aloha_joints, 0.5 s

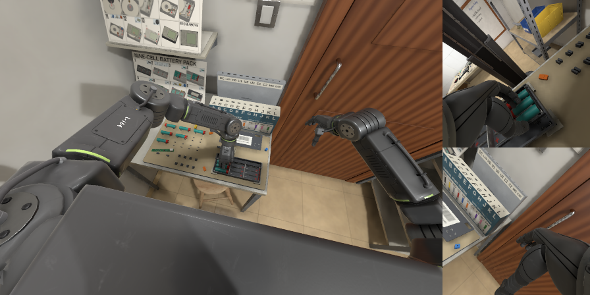R joints 28 52 -31 112 42 -71 30, 528 -264 214, 0 0 -100, 99 14 0, 81, tips 13 -10 103, 18 89 104, 3 89 105, -11 90 102, -24 88 86. L joints 76 15 -119 76 111 -69 -124, 414 65 56, 15 1 -99, 99 2 15, 34, tips 13 -17 105, 20 -64 106, 5 -63 106, -8 -34 55, -18 -33 50. Torso joints 841. Base. Head 12 60. Camera 121 12 694, 49 11 -87, 21 -98 0
[1.326, 0.255, -2.076, 1.331, 1.930, -1.209, -2.173, 0.42, 0.013, -0.017, 0.105, 0.020, -0.064, 0.106, 0.005, -0.063, 0.106, -0.008, -0.034, 0.055, -0.018, -0.033, 0.050, 0.495, 0.909, -0.550, 1.951, 0.726, -1.246, 0.524, 1.00, 0.013, -0.010, 0.103, 0.018, 0.089, 0.104, 0.003, 0.089, 0.105, -0.011, 0.090, 0.102, -0.024, 0.088, 0.086, 0.841, 0.000, 0.000, 0.000, 0.211, 1.046]

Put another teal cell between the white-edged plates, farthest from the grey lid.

[1.456, 0.372, -2.202, 1.563, 1.526, -0.864, -1.071, 0.41, 0.013, -0.017, 0.105, 0.020, -0.062, 0.106, 0.005, -0.062, 0.106, -0.008, -0.034, 0.055, -0.018, -0.033, 0.050, 0.493, 0.909, -0.550, 1.951, 0.724, -1.243, 0.524, 1.00, 0.013, -0.010, 0.103, 0.018, 0.089, 0.104, 0.003, 0.089, 0.105, -0.011, 0.090, 0.102, -0.024, 0.088, 0.086, 0.842, 0.000, 0.000, 0.000, 0.210, 1.046]
